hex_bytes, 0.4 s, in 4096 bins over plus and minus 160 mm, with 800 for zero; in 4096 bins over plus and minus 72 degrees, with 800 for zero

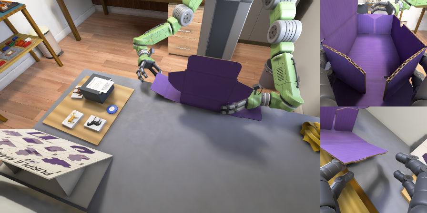R -71 601 625, 28 23 -93, -78 -52 -36, 77, tips 18 -47 147, 18 46 147, -18 46 146, -18 -47 146. L 280 609 492, -93 22 29, 30 0 95, 126, tips 18 74 142, 18 -78 144, -18 -76 144, -18 75 145. Base. Camera 645, -3 81 59, 100 4 0

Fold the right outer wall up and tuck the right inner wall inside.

A3B8478DC97584B92E65F7FB80F8018008008008008008008008008008008008008008008000A9800800800800800800800800800800800800800800800
